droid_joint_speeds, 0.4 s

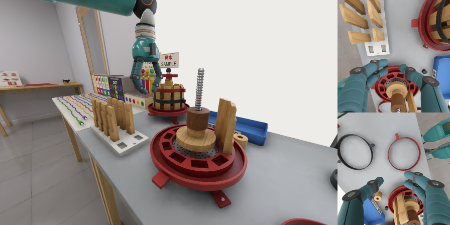R joints 100 63 -72 118 103 -90 -69, 386 -143 214, 0 0 -100, -82 57 0, 44, tips 0 -31 145, 12 30 146, -12 30 147. L joints 97 69 -79 88 -78 88 17, 513 284 196, 0 0 -100, 92 -39 0, 24, tips 0 21 145, 12 -20 147, -12 -20 147. Torso joints 477. Base. Head 27 20. Camera 191 42 252, 84 43 -34, 45 -89 0

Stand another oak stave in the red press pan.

[0.00, 0.00, 0.00, 0.00, 0.00, 0.00, 0.00, 0.64, 0.000, 0.000, 0.000, 0.000, 0.000, 0.000, 0.000, 0.000, 0.000, -0.26, 0.40, -0.01, 0.15, -0.04, -0.19, -0.01, 0.86, 0.000, -0.010, 0.000, 0.000, 0.012, 0.000, 0.000, 0.013, 0.000, 0.000, 0.000, 0.000, 0.000, 0.00, 0.00]
